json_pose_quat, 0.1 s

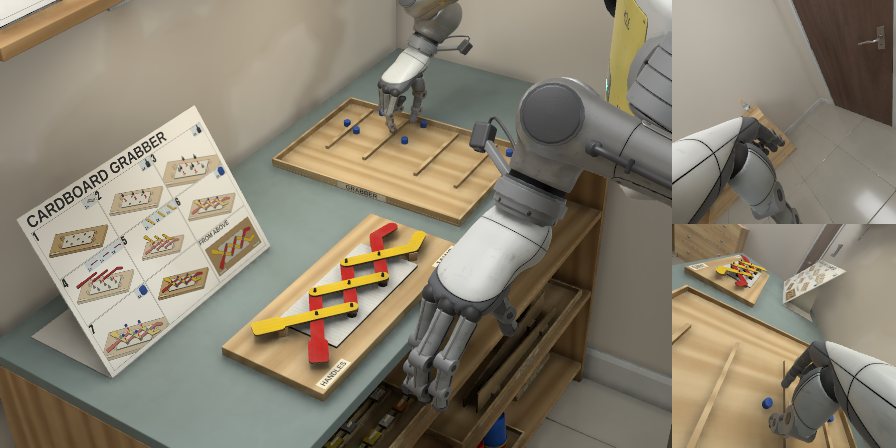R 436 -666 51, 0 1 -100, 73 68 1, 24, tips 14 23 134, 16 79 135, 7 47 80, -11 43 71. L 325 505 481, 0 0 -100, -64 -76 0, 104, tips 9 10 133, 25 -112 135, 6 -113 135, -11 -113 131. Base. Camera 345 1254 1159, 10 -81 -58, -99 -10 -4
{"right": {"position": [0.436, -0.666, 0.051], "rotation": [0.005, -0.397, -0.918, -0.005], "gripper": 0.024, "thumb": [0.014, 0.023, 0.134], "index": [0.016, 0.079, 0.135], "middle": [0.007, 0.047, 0.080], "ring": [-0.011, 0.043, 0.071]}, "left": {"position": [0.325, 0.505, 0.481], "rotation": [0.002, 0.939, -0.343, 0.000], "gripper": 0.104, "thumb": [0.009, 0.010, 0.133], "index": [0.025, -0.112, 0.135], "middle": [0.006, -0.113, 0.135], "ring": [-0.011, -0.113, 0.131]}, "base": [0.000, 0.000, 0.000]}

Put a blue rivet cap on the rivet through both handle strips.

{"right": {"position": [0.436, -0.666, 0.039], "rotation": [0.002, -0.397, -0.918, 0.000], "middle": [0.007, 0.047, 0.079], "ring": [-0.011, 0.043, 0.070]}, "left": {"position": [0.325, 0.505, 0.480]}}
